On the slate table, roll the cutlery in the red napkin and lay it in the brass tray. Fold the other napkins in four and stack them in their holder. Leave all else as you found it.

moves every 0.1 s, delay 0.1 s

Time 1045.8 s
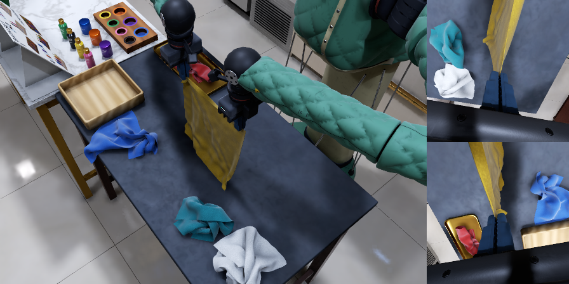C554 R482713463502600502421503439002e441655582 L521709412502600502579497561002e620643334

R526518521502500497500e500512507 L526517520502500497500
R525519521502500497500 L525518520502500497500
R525518520502500497500 L525517520502500497500
R525518520502500497500 L525518520502500497500e499509499
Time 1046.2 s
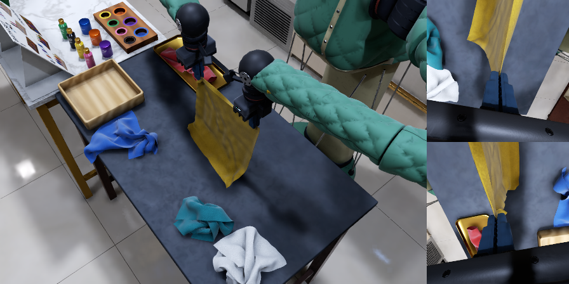C554 R493722471506600505421507440002e442660585 L532717420506600505579492560002e621648334

R524519520502500497500 L524519520502500497500e498509499
R524520520503500497500 L524520520502500497500e496512500
R524521520503500497500 L524521520503500496500e497513499
R523521518502500497500 L523521518503500496500
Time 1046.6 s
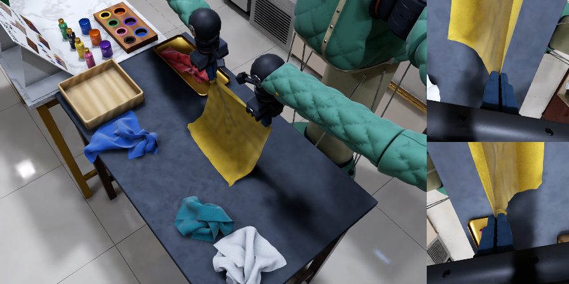C554 R503730479510599508421513440002e442666586 L542726428510599508579487560002e622651333

R523523519502500496500 L523522518502500497500
R522523518503500496500 L523523518502500497500
R520521516503500497500 L520521516502500497500
R517518514502500497500 L517518514502500497500
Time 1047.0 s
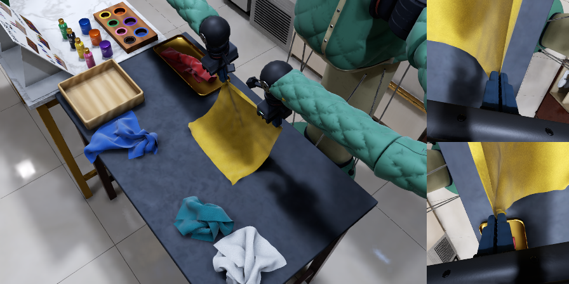C554 R512740486515598512422519441002e443673588 L551735435515598511578481560002e621658333

R512513510 L512513510502500498500
R507507506501500499500 L507507507
R504503504 L504503504500501499500
L502500502500501499500
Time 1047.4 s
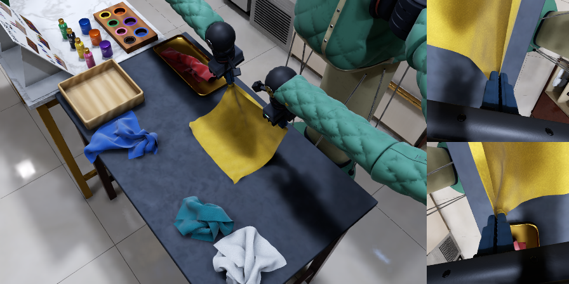C554 R517745489518597514422522441002e443676588 L556741438517598514578478559002e621661333

hold
R500499501
hold
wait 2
R499499500 L498499499
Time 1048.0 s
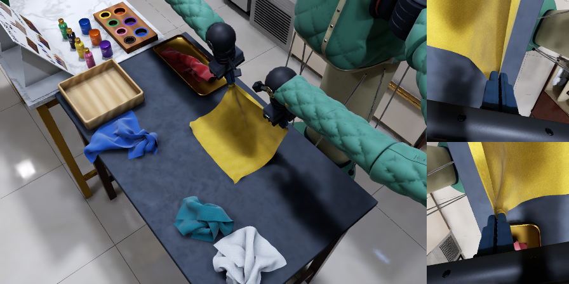C554 R517745489518597514422522441002e443676588 L556741438518597514578478559002e621661333

R496499498 L495500497
R491500495500500499500 L490501494501500499500
R487501493501500499500 L485502491e494499501
R484503490501500498500 L480503488501500498500e492498500
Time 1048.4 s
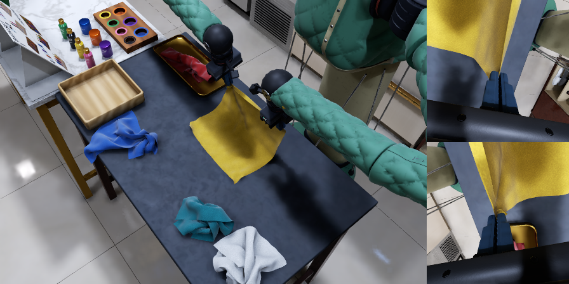C554 R513746487519597514423523441002e443676588 L552742435519597515578476558002e620661333

R483503489501500498500 L479503486e491499501
R481504488501500498500 L478505486501500498500e490501501
R481504488501500499500 L479505487501500498500
R481506488502500498500e499501491 L478507487501500498500
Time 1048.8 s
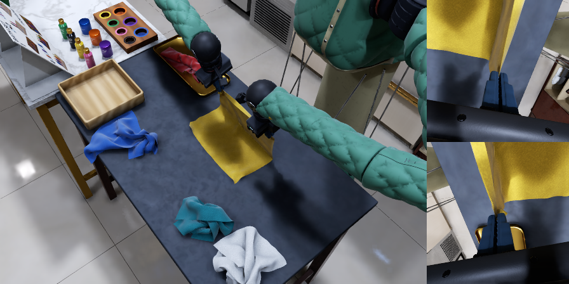C554 R506748481521596516423527442002e443677586 L542744429522596516577473558002e617660334

R481507488 L478508487501500498500
R481509488501500498500 L479509487502500498500
R482510488502500498500 L480511487502500498500
R482511489502500498500 L481513488502500498500
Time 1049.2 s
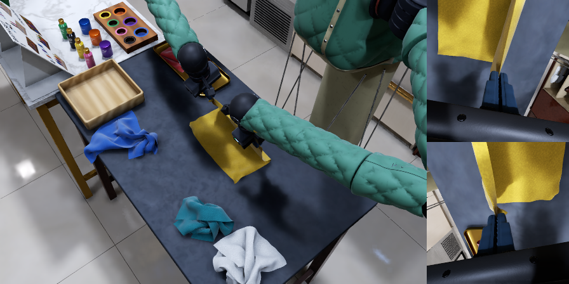C554 R497752476525595519424531443002e443678583 L533749423525595519576469557002e613663335

R484513490501500498500 L482515488501500498500
R486514492501500498500 L483517489501500498500
R486515492502500498500 L484518490502500498500e484509504
R487517492502500498500 L486520492502500498500
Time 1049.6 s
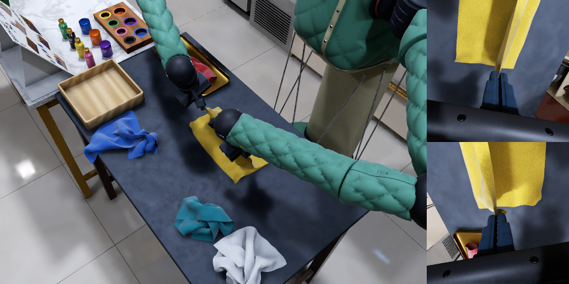C554 R491758471528594521425535443002e443681579 L526756418528593522575464556002e608666336

R488518493501500498500 L487520492501500498500
R489518494501500498500 L488522492501500498500
R490519494501500498500 L488522493501500498500
R491518495501500499500e502509486 L490521495501500498500
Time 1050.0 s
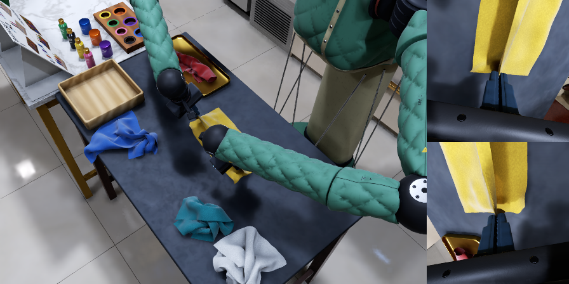C554 R486767468531592523427539444002e444686576 L520766414531592524573461555002e603671338

R493515496501500499500 L493518497
R496510498 L496513499
R498507499 L498507499500500500500
L499502500
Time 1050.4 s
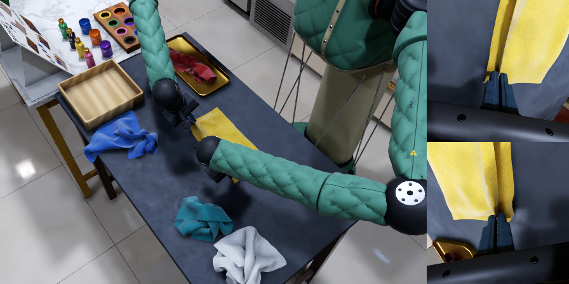C554 R483772466532591525427540445002e444688573 L517772413532591524573460555002e600674339

hold
hold
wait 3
R500499500
hold
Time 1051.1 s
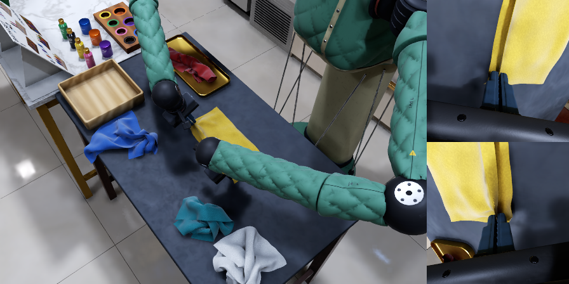C554 R483773466532592524427540445002e445688573 L517773413532591524573460555002e600675339

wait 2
R500498501500500500510 L500498501500499500510
R499497501500500500529 L499497500500499500529
R497495500499500501500 L498494499499500501500
R496492499498500503511 L497491499498500503511e495495501
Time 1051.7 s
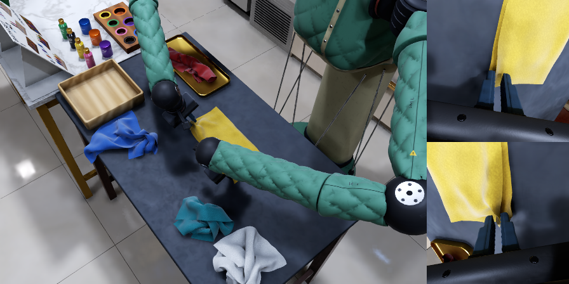C554 R483772466532592524427540445030e444687573 L517772412532592524573460556030e601674339

R495485499495500506500 L495485499496500506500
R494479498493500509500 L494479500493500508500
R493474498493501510500 L493473505491499510500
R492472499494504510500 L493470510490496511500
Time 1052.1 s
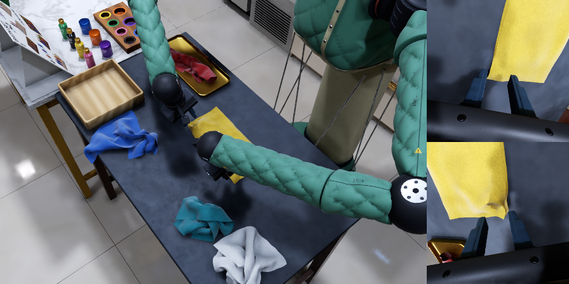C554 R480766465523596517424529442032e443682576 L515766412523596518576471558032e602669338

R492475500496509509500 L495473515491491509500
R494481501498514507500 L497477518492486506500e490489502
R495485501499517505500 L498482520494483504500e487490503
R495488501500518504500 L499485520495482503500e486495504
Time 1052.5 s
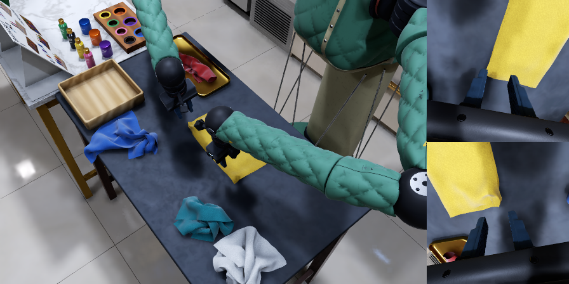C554 R477757464513599510413516454032e443677580 L513755418510599507568488572032e600663338

R496491502501518503500e499496500 L501489520496482502500e488500505
R498493503502518503500 L502490520497482501500e487502504
R499494503501515502500 L502492517498485500500e487501504
R500497502501511501500 L502495512499489500500
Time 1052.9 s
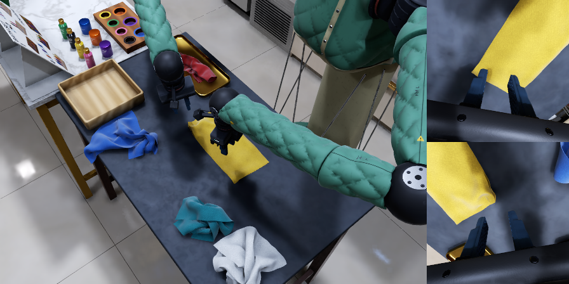C554 R475753465511599509403513478032e443675582 L513751426506600504547494588032e596662339

L501497507
L501498503500498500500
hold
hold
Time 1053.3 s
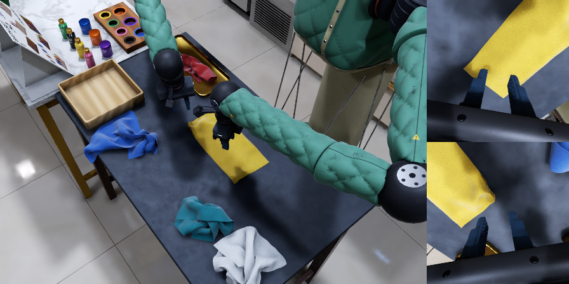C554 R475753465511599509402512485032e443675582 L513750428505600504541494591032e595662339

hold
hold
R500499501500502501500 L501499504500499500500
R500499501500505501500 L502499508499497501500
R501500501500509501500 L503499515499495502500
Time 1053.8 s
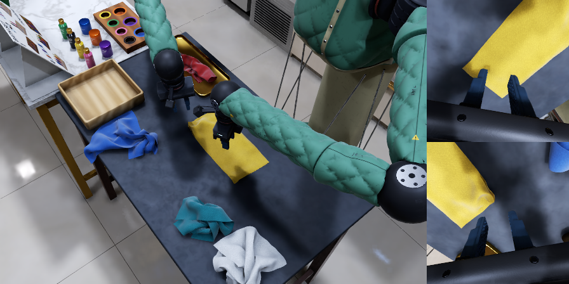C554 R475753465511599508401512488032e443675582 L513750429505600504539495592032e595663340

R501501501501512502500 L503499522498492502503
R502502501501515502500 L503500528498489503500
R502503501501517502503 L503501531497487503500
R502504502501519503500 L503502533497485503500e472508512
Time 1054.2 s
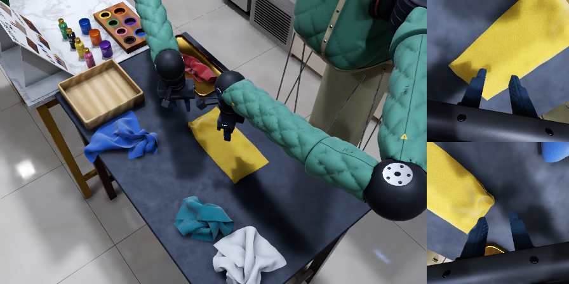C554 R475754465510599508401509510032e443677582 L514751440501600501525499597035e587665342

R503504502501519503500 L501502533498485503500e471507513
R503505501501519503500 L500502534499484503500
R504506501501519502500 L499503533499484503500
R504506501500518502500e501505498 L496504532499483502500
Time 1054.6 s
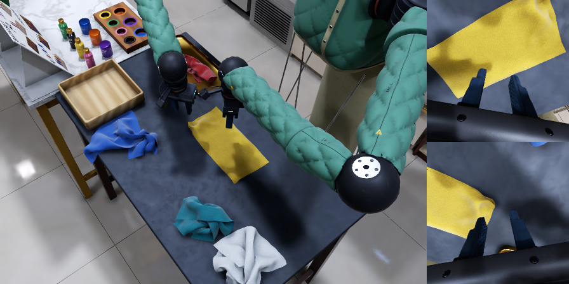C554 R476757465508599507407505537035e443679582 L514752454497600498502502600035e575669348

R504507501500518502500 L494506531499482501500
R505507501500517502500 L492506531500481501500
R506508501499516502500 L491508528500481500500
R506507501498515501500 L490510525499482500500
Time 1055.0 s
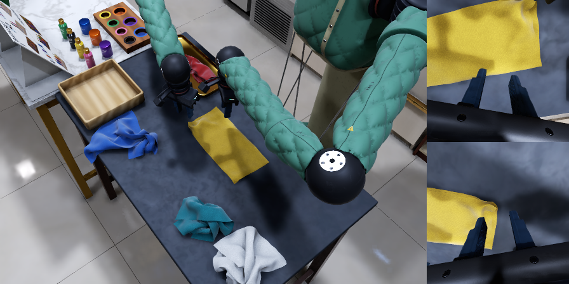C554 R478761466507600504419503559035e444681583 L510756466497600496475503597035e563675356

R506507501498515500500 L490512525498482499500e473517522
R506509500498514500500 L490514525498481499500e474518523
R507510500498513500500 L490517524499482499500e478522523
R507514501498512500500 L491522521499484500500e482524522
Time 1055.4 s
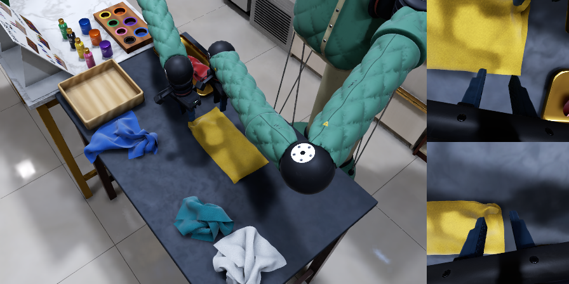C554 R480765466507600500433505574035e445686585 L506762477500600493450506586035e552683366

R507517501498509500500 L492524518498487500500
R506518501499505499500 L495523512499492500500
R503515500499502500500 L498520506
R503513500 L500515501
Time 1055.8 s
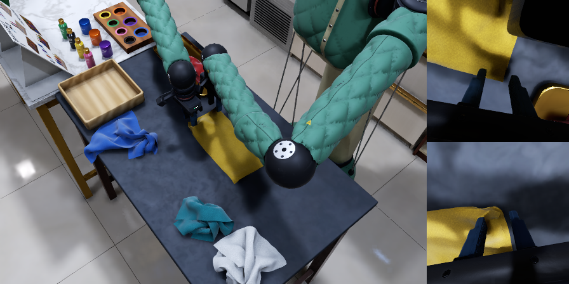C554 R482772467508600497440507580035e446691587 L503772482502600492439508579035e548691373

R502512500 L501512501
R501508500 L501508500
R501505500 L501505500
hold
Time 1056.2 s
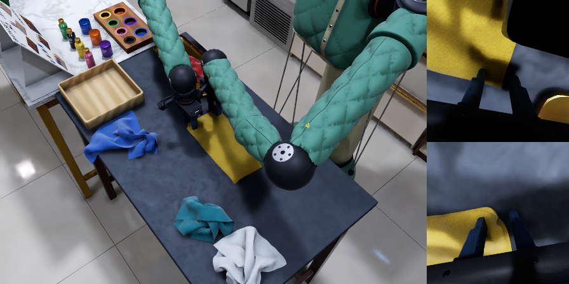C554 R482776467507600497440507580035e447693587 L503776482501600492439507579035e548694373

L501501500
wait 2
R502501499500500499496 L501501499500500500496
R503501498500500499490 L502501499500500500491
R504501497 L503501498
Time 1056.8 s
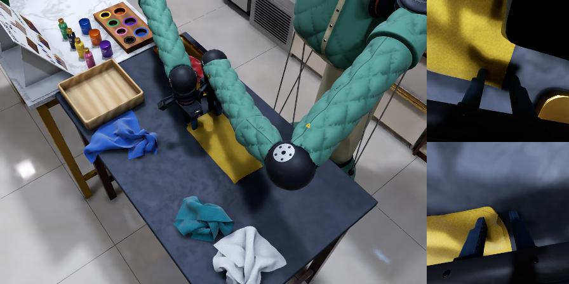C554 R482776467507600498440506580036e446693586 L503776482501600492439507579033e548694373

R505501496499499500488 L503500497499500500494
L504500496
R504501497499500499490 L504500496499500500492
R504500497500500499490 L504500496
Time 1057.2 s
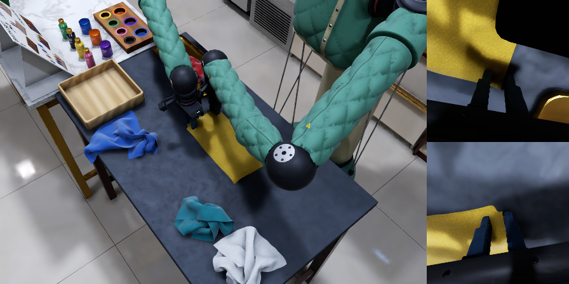C554 R482776466507600497440506580014e446693585 L503776482501600492439507579013e549694372

R504501497500500500497 L503500497500500500496
L503500497
R503501498500500500495 L503500498500501500495
R503501498500500500495 L503500498499501500495e499498500
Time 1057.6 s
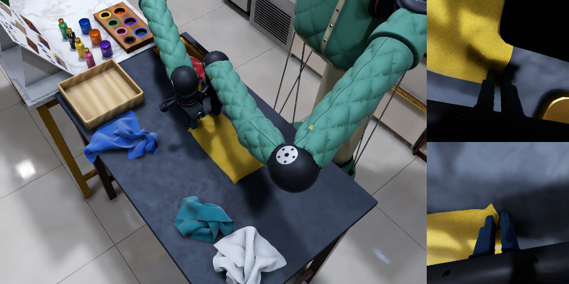C554 R484776465507600497440507580002e446693584 L504776481501600492439507579008e550694371

R503501498e499500494 L502502497e500498499
R503501498 L502502497500500500500
R503500497 L503502497
hold
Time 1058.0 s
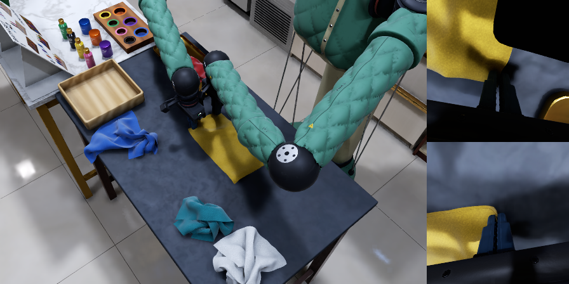C554 R484776464507600497440507580002e446693583 L505776480501600492440507579005e550692371

hold
L502503499
hold
L502503499500500500490
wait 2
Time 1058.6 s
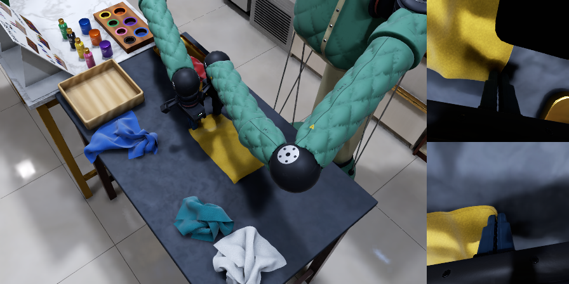C554 R484776463507600497440507580002e446693583 L505776480501600492440507579004e550692371

hold
hold
L501504500
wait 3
R502498499501500500500 L502501499
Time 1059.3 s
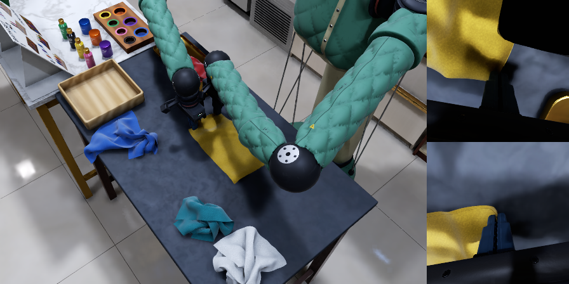C554 R484776463507600497440507580002e446693583 L505775479501600491440507579003e550692371

R503494498 L503498498501500501500
R504487496502500501500 L504492497503500501500
R505480495503500502500 L505484496503500502500
R505475495504500503500 L506476495503500503500
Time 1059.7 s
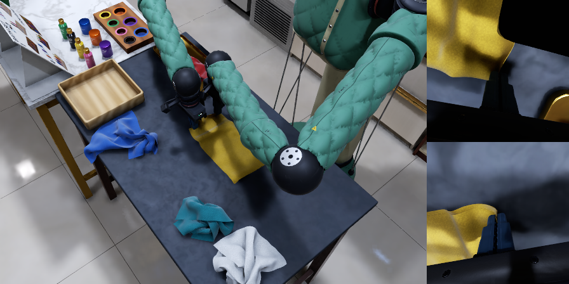C554 R485772462506600500440504580002e445691580 L506772478499600494439504579002e553691368

R505472496503500502500 L506472496503500503500e509485488
R504469497502500501500 L504469496
R502466498 L502466497501501501500
R500463499501501500500e496481497 L501463498500501501500
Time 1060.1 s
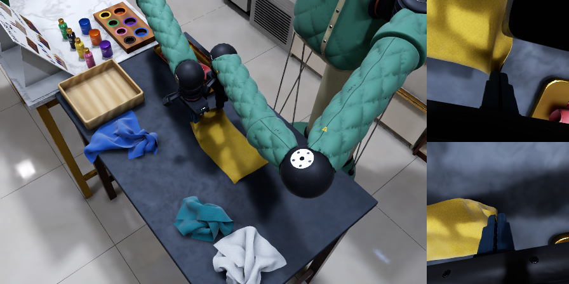C554 R487760461504600503440500580002e444685577 L507760477496600497440500580002e555684364

R498460500501502500500 L500461498499502501500
R498460500501503500500 L500459498499503500500
R497459500501504499500 L499458498500504500500e500475496
R496459500501505499500 L498459497500505500500e501473495
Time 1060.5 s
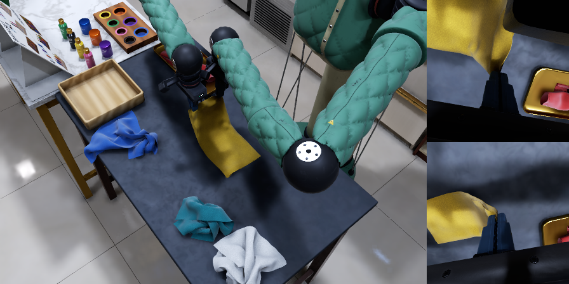C554 R485743461505600503443500582002e442676577 L506743476495600496443500582002e555674362

R495459501501505500500 L498460497500505500500
R493459502500507500500 L496459498500506500500
R490459504500508499500 L493459498499508501500
R485461507500510499500e499480512 L489461500499510501500
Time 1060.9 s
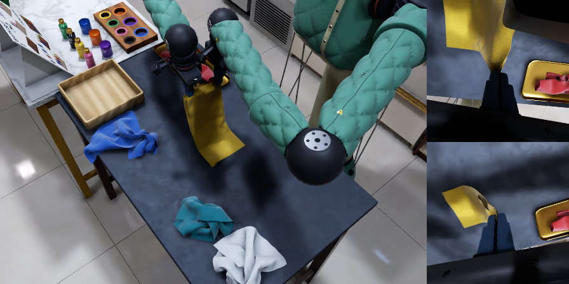C554 R482726462506600503451500587002e442668580 L504726474494600496451500587002e555663361

R481464511501511500500e500481513 L486464503500512501500
R477466515501513500500 L483467505500513500500
R476469517500514499500 L481469506500514500500
R474473521500515499500 L479473508500515501500
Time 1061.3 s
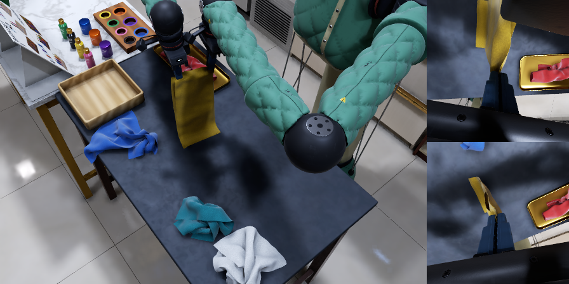C554 R472712468508600502468500595002e442660590 L497712476493600498468500595002e552654363

R475477523501516499500 L478477509500516501500
R476483527501517500500 L478484511500517501500e487492512
R476488531501518500500 L476488513500518501500e484497515
R478492534500518500500 L476492516500518501500e482501517
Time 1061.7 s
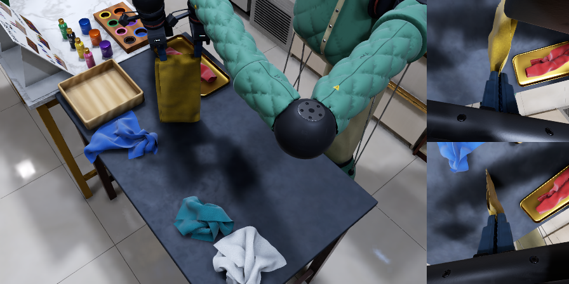C554 R461705479509600501492500600002e445657604 L487705481492600499492500600002e546650369

R479495535500518500500 L477495518500518500500
R479496536501517500500 L478496520500517500500
R480496535501516500500 L478496521500516501500
R480496535501517501500 L477497521501517501500
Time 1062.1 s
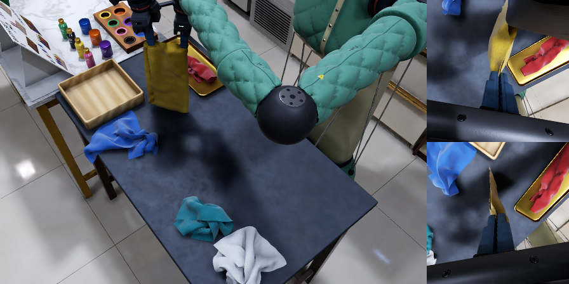C554 R451704494509600499517499599002e450657620 L476704489492600501517500599002e538650377

R480497535500517501500e513500533 L477497521501517500500
R479497536500517500500e514500533 L476497522500517500500
R479497536500516500500e516500530 L475497522500517501500
R479498535500517500500 L474499522500517501500
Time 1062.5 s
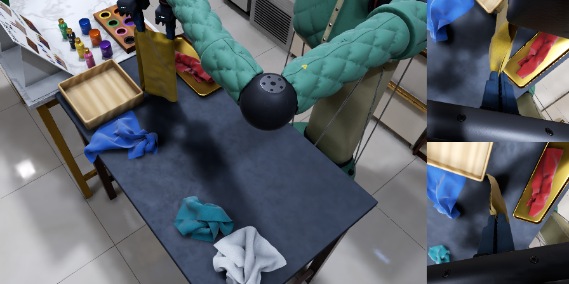C554 R442703510509600497541500591002e457657636 L465703499493600504541500591002e530651386

R479498533500517501500 L474498520500517501500
R480498530500517501500 L473498518499516502500e481501528
R480499528499516502500 L472498516499516502500e482501528
R479499527498516502500 L470498515498516503500e483501528
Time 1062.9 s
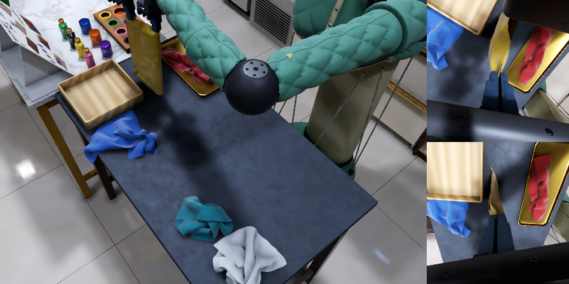C554 R433703523506600494562501579002e464657647 L453703507493600504562501579002e523651397

R479499526498516502500 L470500515498515503500e483504529
R481498521498514503500 L472499513498514503500e485501527
R484499517498512503500 L476499510498512503500e487503524
R490500512499509502500 L484499506498508502500e491504518
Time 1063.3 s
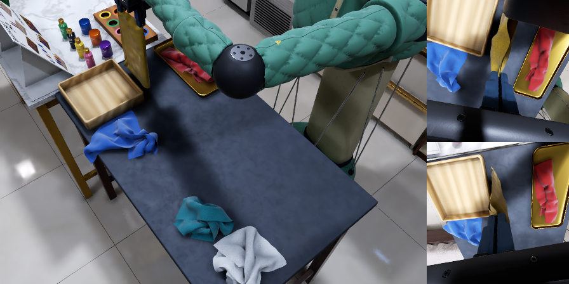C554 R424704533501599490577506564002e470657655 L441704513490599503576506564002e518650406

R494498506499505501500 L491498503499505501500e493502514
R498498502 Le496504508
L500497500
hold
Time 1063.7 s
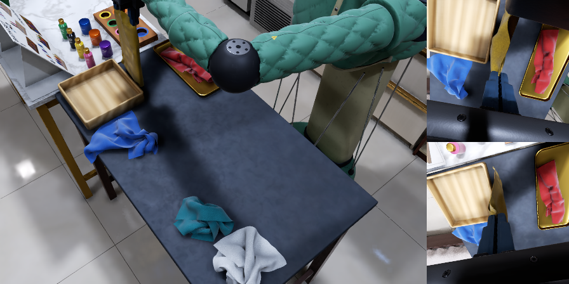C554 R422704534500599489579507560002e471657657 L438704514490599503579507561002e517650408

hold
hold
R502498500
R503498499 L502498499
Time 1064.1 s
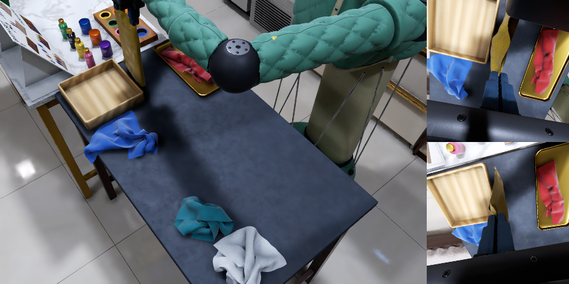C554 R422704535500599489579507560002e471657657 L438704514490599503579507561002e517650409

R504497498 L503498498
hold
hold
hold
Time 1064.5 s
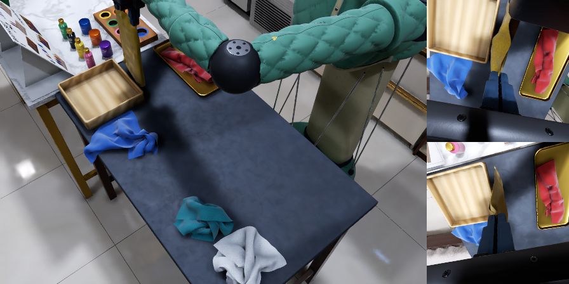C554 R423704534500599489579507560002e471657657 L438704514490599503579507561002e517650408

hold
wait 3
R500500498 L500499497
R498501495 L498500495500500501500
R494504491500501501500 L494501492499500502500
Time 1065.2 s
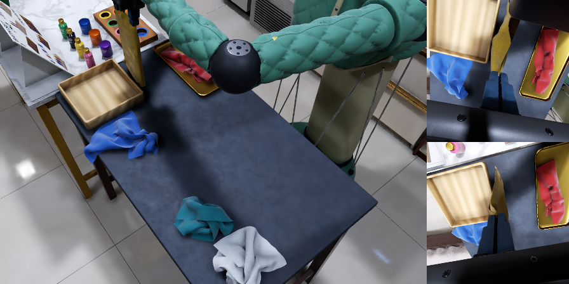C554 R422704533500599489579507560002e470657656 L437704513489599503579507561002e517650408

R491507488499501502500 L491502489
R488510486498500502500 L487504486499500502500
R485511485498500502500 L485506484498500502500
R485512484499500502500 L485508485498500502500
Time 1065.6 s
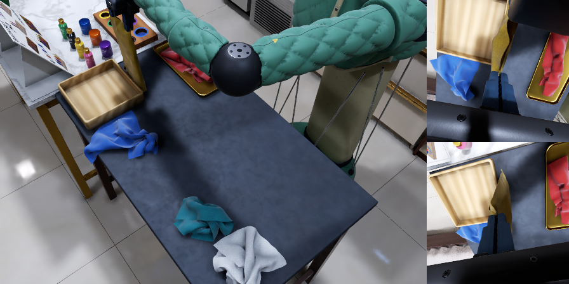C554 R416709528498599487580509560002e467659652 L432706507487599501579510561002e517651407

R484512484499500503500 L485509485498500502500e497505506
R485512485498500503500e489504484 L484510485499500503500
R485513487 L484510485499500503500
R485511486498500502500 L484511486499500502500
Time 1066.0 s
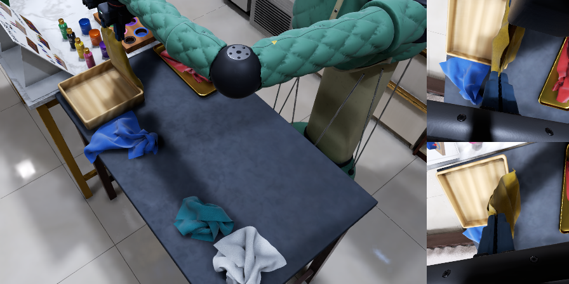C554 R409715522495599485579513560002e463660646 L424711501484599499578514561002e518653407

R485514487499500502500 L485513486498500502500
R484513488499500503500 L484514486498500502500
R484513487499501503500 L484514487499500502500
R485512487498501502500 L484513486499500502500
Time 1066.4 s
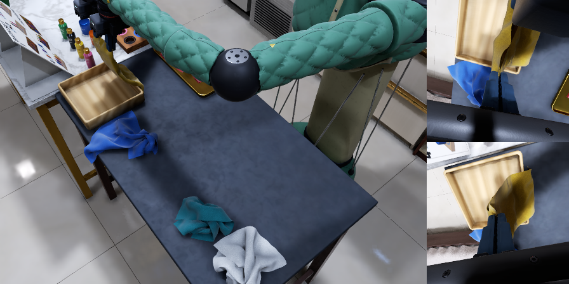C554 R402721517492598483579516559002e460663641 L417718496482598497578516560002e517656407

R485512487498500502500 L484512486498500503500e494509510
R484512487498500503500e493506486 L484513487498500503500e494509511
R485512488e490507481 L484513487e495511513
R484512487499500502500 L484513486499500502500
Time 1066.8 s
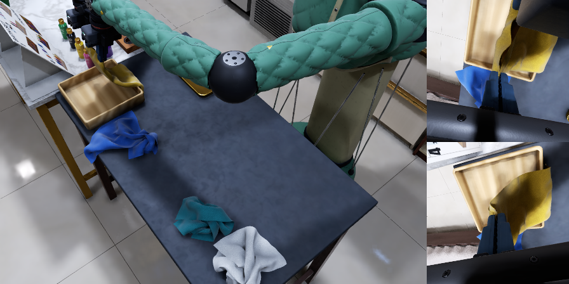C554 R395727511490598481579520558002e457664635 L409724490479598495578520560002e516658409

R484512486498500503500 L483512486498500503500
R482509486498500503500 L482509486498500503500
R482509486498500503500 L482509486498500503500
R481507485498500503500 L481507485498500503500
